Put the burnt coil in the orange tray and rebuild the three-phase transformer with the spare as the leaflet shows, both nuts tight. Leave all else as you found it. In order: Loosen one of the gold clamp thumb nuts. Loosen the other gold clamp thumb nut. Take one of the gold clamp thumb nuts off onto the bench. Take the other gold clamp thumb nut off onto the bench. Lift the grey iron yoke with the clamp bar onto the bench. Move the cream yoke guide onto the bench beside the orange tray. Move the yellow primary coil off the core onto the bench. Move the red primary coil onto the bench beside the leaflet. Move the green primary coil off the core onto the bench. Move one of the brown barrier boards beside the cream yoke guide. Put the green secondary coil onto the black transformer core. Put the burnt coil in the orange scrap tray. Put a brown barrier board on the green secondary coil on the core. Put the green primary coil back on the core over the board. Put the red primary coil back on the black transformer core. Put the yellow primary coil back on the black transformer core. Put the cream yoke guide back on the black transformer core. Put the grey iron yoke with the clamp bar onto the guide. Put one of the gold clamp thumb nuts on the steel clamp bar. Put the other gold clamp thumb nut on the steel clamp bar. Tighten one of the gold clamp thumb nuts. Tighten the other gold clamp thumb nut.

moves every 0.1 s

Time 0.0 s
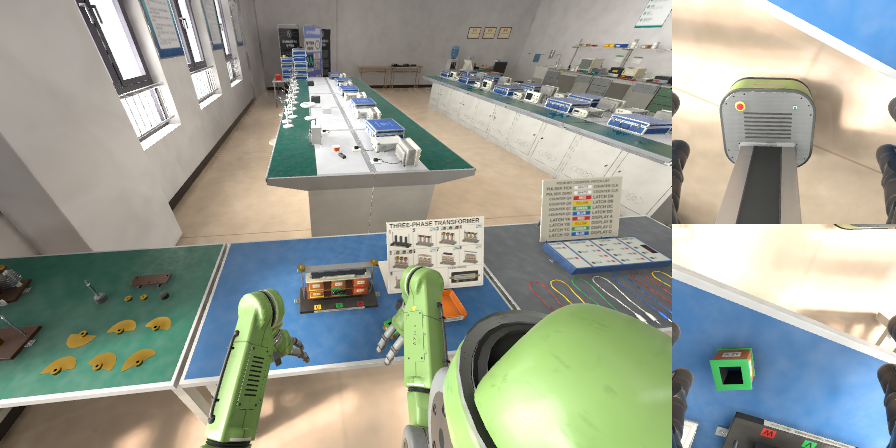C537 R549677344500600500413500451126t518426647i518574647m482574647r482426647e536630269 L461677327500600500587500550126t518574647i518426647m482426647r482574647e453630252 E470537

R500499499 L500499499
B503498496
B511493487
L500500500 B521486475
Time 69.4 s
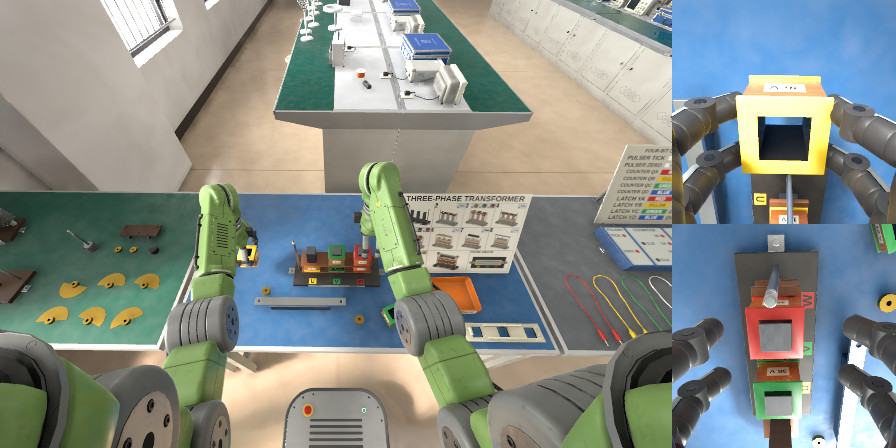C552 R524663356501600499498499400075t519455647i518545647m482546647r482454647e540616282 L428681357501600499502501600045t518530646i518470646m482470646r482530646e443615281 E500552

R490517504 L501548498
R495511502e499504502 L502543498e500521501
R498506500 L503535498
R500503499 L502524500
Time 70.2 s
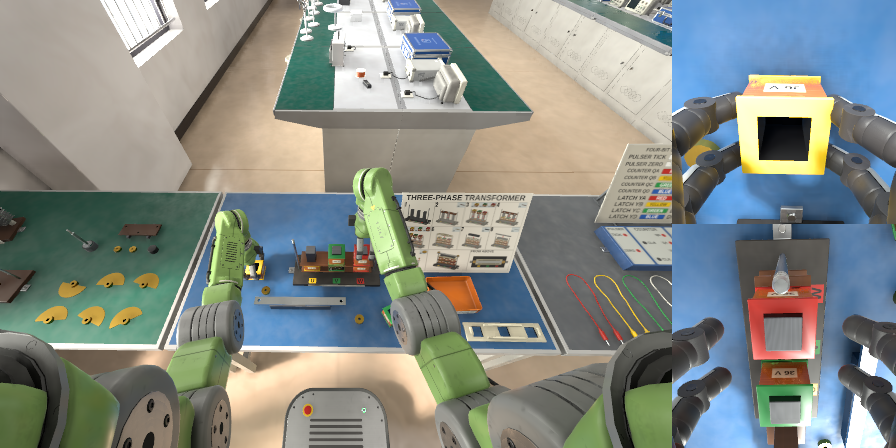C552 R522667358500600500498500400075t519455647i518545647m482546647r482454647e539617283 L428702357500600500502500600045t518530646i518470646m482470646r482530646e442624282 E500552

hold
hold
R500499499 L501499499
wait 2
R500499499
hold
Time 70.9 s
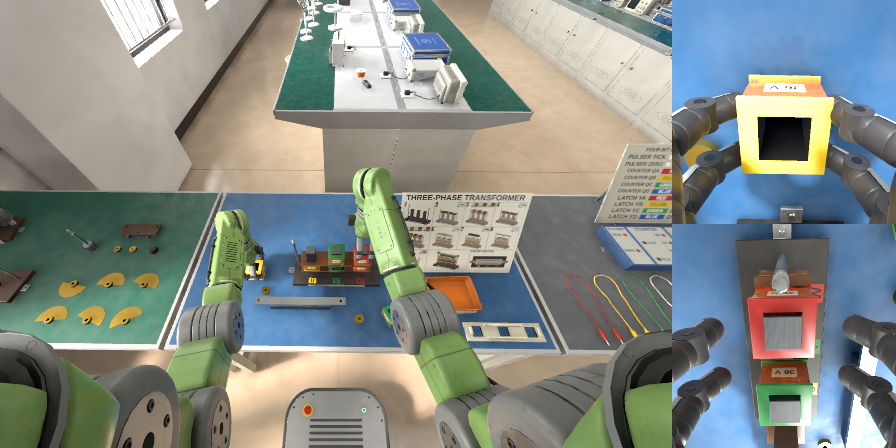C552 R521666358500600500498500400075t519455647i518545647m482546647r482454647e539617284 L428702357500600500502500600045t518530646i518470646m482470646r482530646e442624282 E500552

hold
R501509499 Lt500482495i500527492m500527492r500474492
R502519498t500502499i500498498m500498499r500503498 Lt500493499i500511498m500511498r500490498
R502525499t500504496i500496495m500496496r500505495 Lt500501500i500499500m500499500r500501500
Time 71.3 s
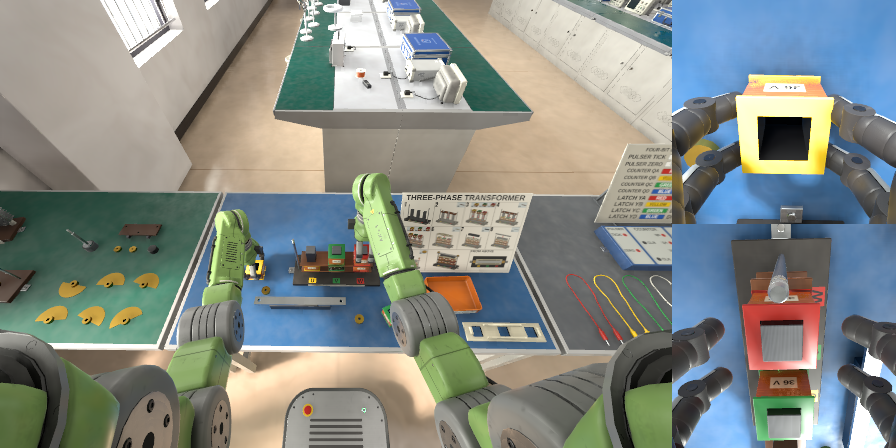C552 R522672358500600500498500400072t519456646i518544646m482544646r482456646e539619283 L428702357500600500502500600046t518531646i518469646m482469646r482531647e442624282 E500552

R501526499t500505495i500495494m500495495r500506494 Lt500501500i500499500m500499500
R500521499t500505493i500495493m500495493r500505493 Lt500501500i500499500m500499500r500501500
R500515498t500505493i500495493m500495493r500504493 Lt500502500i500498500m500498500r500502500
R501509499t500504494i500496493m500496493r500504493 Lt500505500i500495500m500495500r500505500
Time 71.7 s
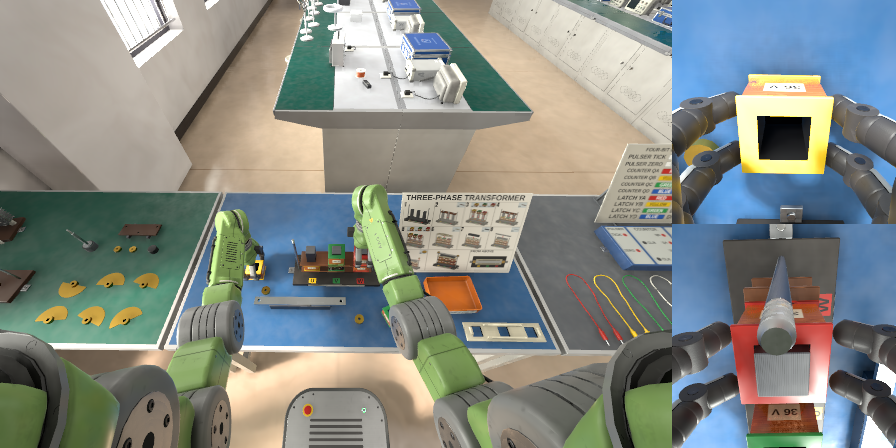C552 R522681358500600499498499400057t519463638i518536637m482537638r482464637e539623283 L428702357500600500502500600051t518533646i518466646m482467646r482534647e442624282 E500552

R501506499t500503496i500496493m500496493r500504493 L502497499t500511500i500488500m500488500r500511500
Ri500496495m500496494r500505495 L507488499t500511500m500488500r500511500
Rt500501498i500495497m500495496r500505497 L514476499i500492500m500492500
Rt500502497i500495499m500495498r500500501 L522465499
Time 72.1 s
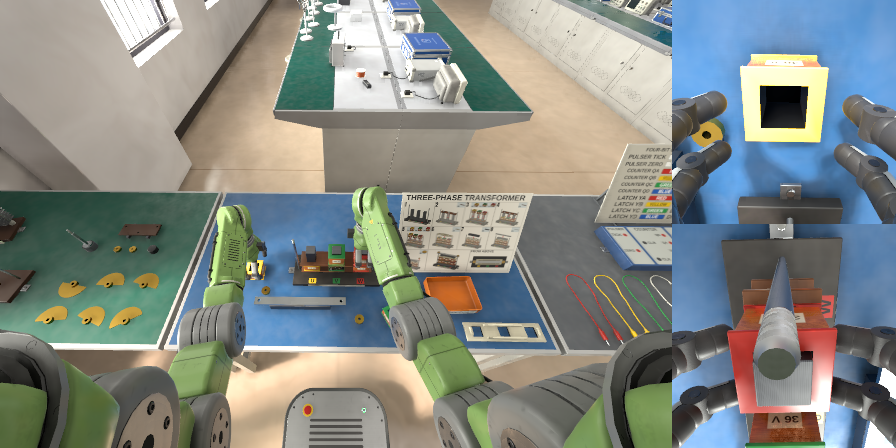C552 R522682358500600500498500400051t519465635i518532632m482533632r482467632e539624282 L431697357500600500502500600072t518544646i518456647m482456646r482544647e443623281 E500552

Rt500503496i500501500m500500499r500499501 L529458499
Rt500504497i500501500m500501500 L533457499
R501497499t500502501i500497499m500497499r500505499 L536458500
R500486499t500507500i500487495m500487496r500514495 L539461501
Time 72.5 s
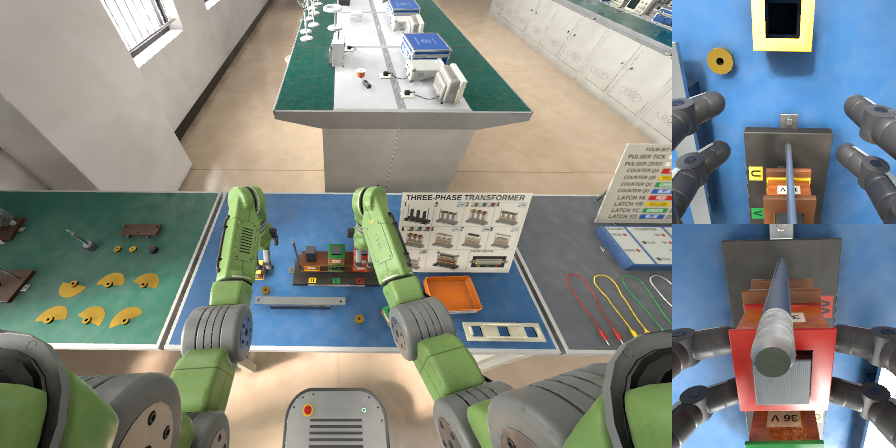C552 R522681358500600500498500400049t519467633i518532632m482532631r482467633e539624283 L446677357500600501502499600074t518545646i518455646m482455646r482545647e448619279 E500552

R500472499t500513498i500478491m500479492r500522491 L542465501
R500457499t500515495i500478490m500478491r500523490 L546472500
R501447498i500479491m500480492 L550480500
R502443498 L552489500
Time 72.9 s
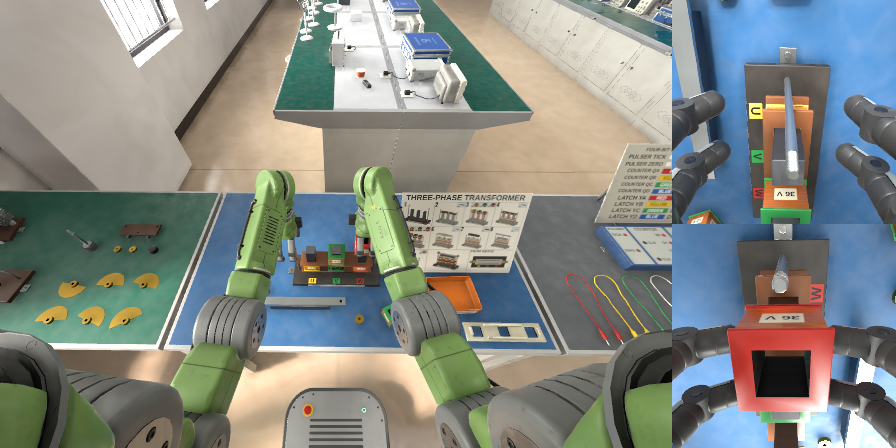C552 R522665357500600500498500400045t519469633i518530631m482529630r482468632e539617283 L464668357500600500502500600074t518545646i518455646m482455646r482545647e454614281 E500552

R507446498 L553496500
R519460496 L554500500
R532477493 L553499500
R544490490e517490490 L546499500
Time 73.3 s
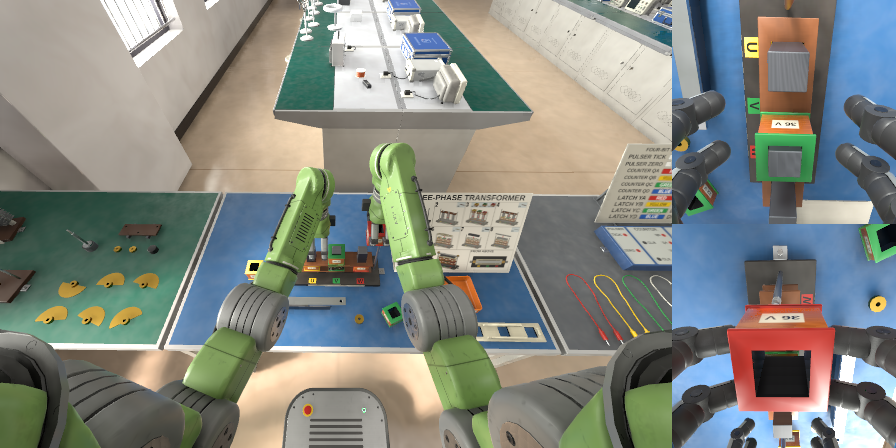C552 R532648355500600501498501400045t519469633i518530631m482529630r482469632e541608282 L490667358499600500502500600074t518545646i518455646m482455646r482545647e464613285 E500552

R551496488e519493489 L536499499
R554498487e519497489 L524499499
R554499487e518499491 L515499499
R553499488 L508499499
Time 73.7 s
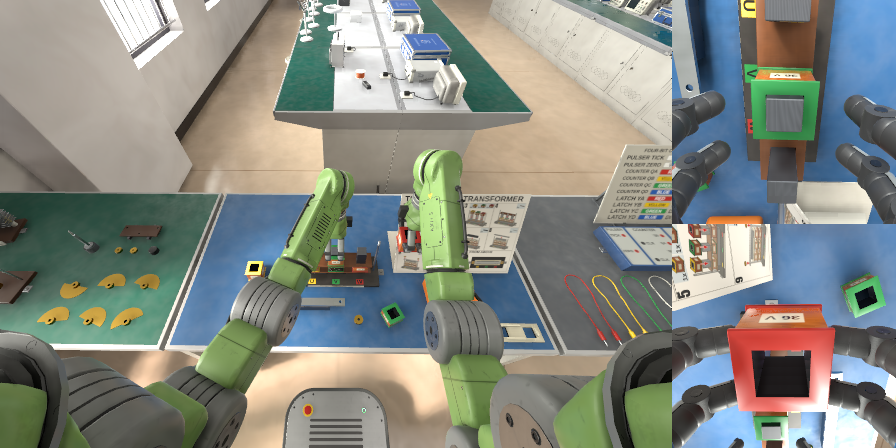C552 R555649351499600500498500400045t519469633i518530631m482529630r482469632e549609277 L499668358499600500502500600074t518545646i518455646m482455646r482545647e468613287 E500552

R552499489 L504499499
R553499488
R554498488
R553499487
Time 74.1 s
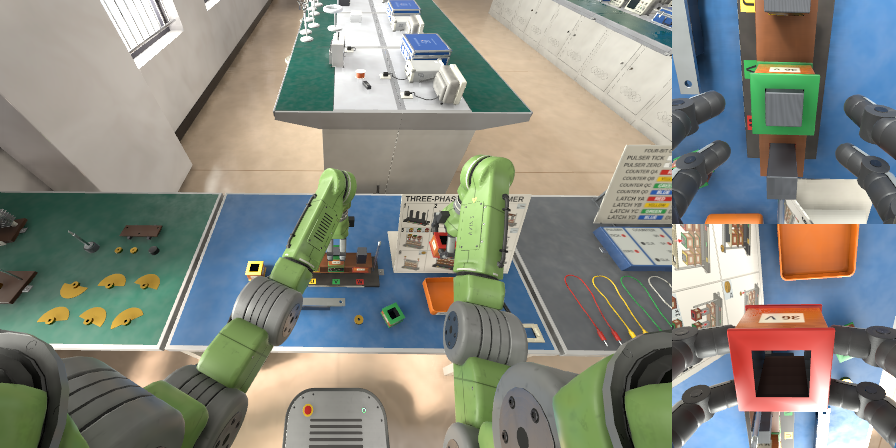C552 R578650346499600500498500400045t519469633i518530631m482529630r482469632e556608274 L500668358500600500502500600074t518545646i518455646m482455646r482545647e469613287 E500552

R553498488
R552498488
R552498488
R552500488
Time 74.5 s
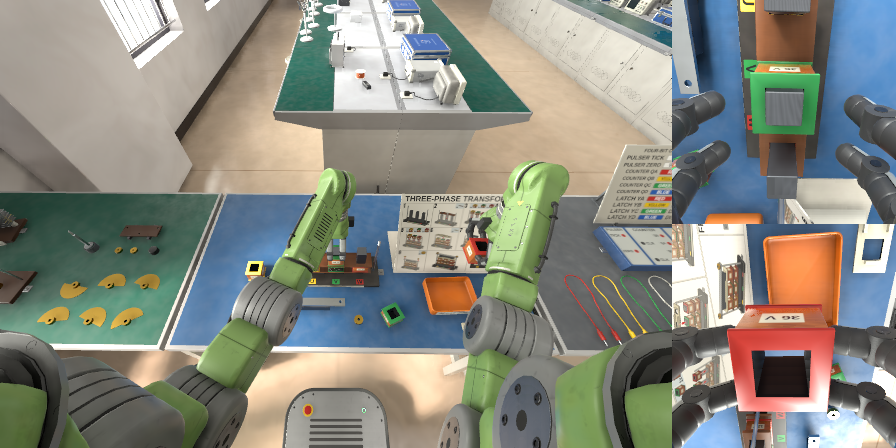C552 R602650341499600500498500400045t519469633i518530631m482529630r482469632e565606275 L500668358500600500502500600074t518545646i518455646m482455646r482545647e469613288 E500552

R551504488
R549512489
R546521489
R542529490
